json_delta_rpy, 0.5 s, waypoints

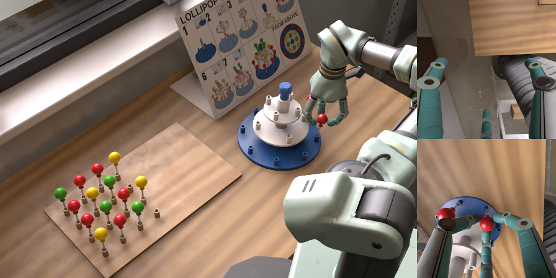R 129 -691 855, 0 1 -100, -27 96 1, 29, tips 0 -22 147, 20 11 147, -20 12 146. L 414 180 1103, 0 0 -100, 0 -100 0, 142, tips 0 82 147, 71 -41 147, -71 -41 147. Base. Camera 87 348 1887, 21 -64 -74, -95 -31 0

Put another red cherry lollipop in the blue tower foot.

{"right": {"position": {"x": 1.5, "y": 2.5, "z": 40.0}, "rotation": {"roll": -0.4, "pitch": -0.1, "yaw": 0.0}, "grip": 0.24, "thumb": {"thumb_x": 0.0, "thumb_y": -2.5, "thumb_z": 0.0}, "index": {"index_x": 2.0, "index_y": 0.8, "index_z": 0.0}, "middle": {"middle_x": -1.9, "middle_y": 0.8, "middle_z": 0.0}}, "left": {"position": {"x": 0.1, "y": 0.1, "z": -0.3}, "rotation": {"roll": -0.1, "pitch": 0.0, "yaw": 0.0}}}
